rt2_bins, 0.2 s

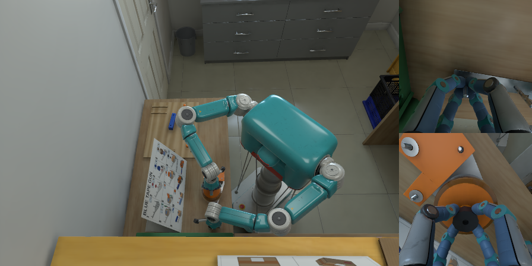R 413 -117 86, -1 0 -100, 67 74 0, 29, tips 0 -21 123, 21 0 123, 0 21 123, -21 0 123. L 522 21 25, 0 0 -100, 20 -98 0, 1, tips 0 8 123, 8 0 123, 0 -6 123, -6 0 123. Camera 773 310 1476, -33 -44 -83, -75 66 -5

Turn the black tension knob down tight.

0 128 128 128 126 127 38 228 128 128 128 127 128 128 128 127 127 129 128 128 128 128 128 128 128 128 255 128 128 128 129 128 129 128 127 129 127 128 129
